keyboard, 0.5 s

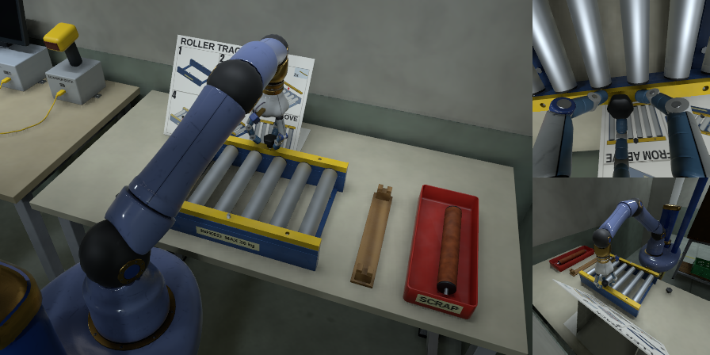R 25 727 1009, 0 100 0, -55 0 83, 45, tips 0 -30 147, 27 16 146, -26 16 146. Base. Camera 841, 1 65 76, 100 -2 0

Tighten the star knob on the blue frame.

> q60
